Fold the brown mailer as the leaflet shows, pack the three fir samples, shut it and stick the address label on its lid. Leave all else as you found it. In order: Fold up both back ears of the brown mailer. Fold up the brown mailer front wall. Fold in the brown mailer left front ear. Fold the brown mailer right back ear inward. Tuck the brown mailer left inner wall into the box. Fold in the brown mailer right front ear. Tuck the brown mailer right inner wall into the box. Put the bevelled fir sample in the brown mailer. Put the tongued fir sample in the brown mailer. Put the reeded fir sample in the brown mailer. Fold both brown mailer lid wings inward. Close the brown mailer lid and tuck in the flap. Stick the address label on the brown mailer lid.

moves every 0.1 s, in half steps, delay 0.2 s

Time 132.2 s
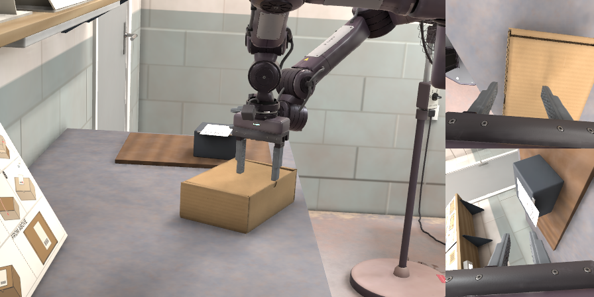C515 R512600702441524577495594467030e597529698 L525610618499600501411499545070e527507553

L429472452499500498494
L419490443
L419494443500500500494
L431496452
L447496463501500502494
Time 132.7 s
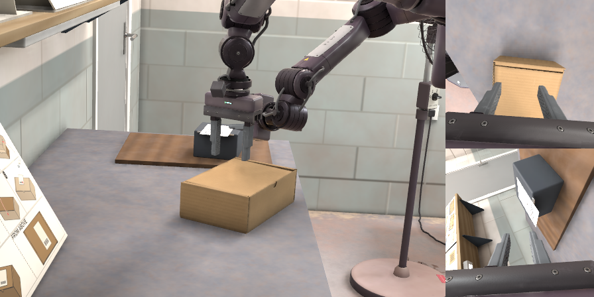C515 R512600702441524577495594466030e596529698 L508599606500600500411500545053e528499542

L474498479
L494498494
hold
hold
hold
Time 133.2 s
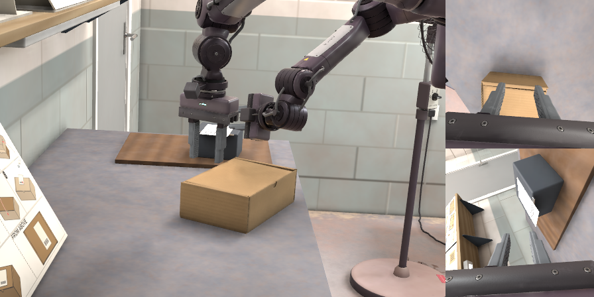C515 R512600702441524577495594466030e596529698 L498599599500600500411499545046e529499538

hold
R503498501 L504498501
R501498502
L503496501
hold
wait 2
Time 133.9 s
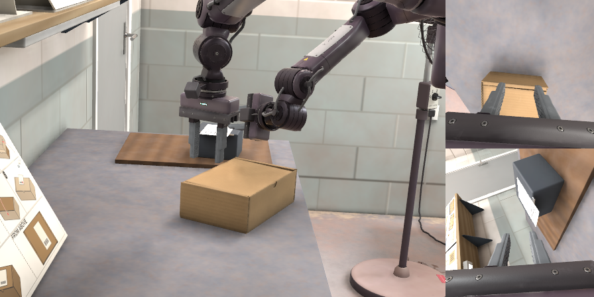C515 R511600702441524577495594466030e596529698 L498599600499600500411499545046e529499538

R496522512
R487544523500498500500
R479552532
R476548535498498501500
R475536538
